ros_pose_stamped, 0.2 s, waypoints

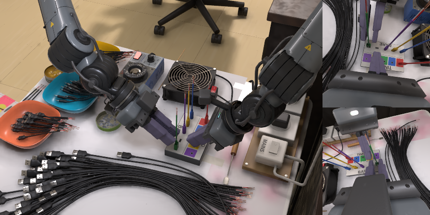R 472 3 58, 16 77 -62, 98 -20 0, 15. L 457 56 38, -13 -64 -76, -98 21 0, 0. Base. Camera 1107 116 780, -70 -15 -70, -19 98 -2
right_pose: {position: {x: 0.4718, y: 0.0025, z: 0.0581}, orientation: {x: -0.697, y: -0.569, z: -0.338, w: 0.277}}
right_gripper: {position: 0.0151}
left_pose: {position: {x: 0.4567, y: 0.0559, z: 0.0376}, orientation: {x: 0.590, y: -0.729, z: 0.219, w: 0.269}}
left_gripper: {position: 0.0000}
base: {forward: 0.0000, left: 0.0000, turn_left: 0.000}

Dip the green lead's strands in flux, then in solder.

right_pose: {position: {x: 0.4752, y: 0.0137, z: 0.0460}, orientation: {x: -0.697, y: -0.569, z: -0.337, w: 0.277}}
left_pose: {position: {x: 0.4550, y: 0.0577, z: 0.0271}, orientation: {x: 0.591, y: -0.729, z: 0.218, w: 0.267}}
left_gripper: {position: 0.0001}
base: {forward: -0.0001, left: 0.0000, turn_left: 0.000}
